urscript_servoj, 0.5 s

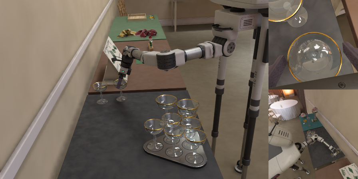R joints -10 88 96 94 111 73 -62, 745 -357 121, 33 -15 -93, -44 -90 -1, 110. Torso joints 663. Base. Camera 1163 1199 826, -28 -86 -43, -94 34 -6
servoj([-0.1797, 1.5429, 1.6820, 1.6461, 1.9385, 1.2801, -1.0833])
rq_move(0)
set_torso([0.663])
set_base([0.000, 0.000, 0.0000])

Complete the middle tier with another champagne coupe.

servoj([-0.1741, 1.5176, 1.7074, 1.6316, 1.9661, 1.2559, -1.0871])
rq_move(58)
set_base([0.000, 0.000, 0.0001])
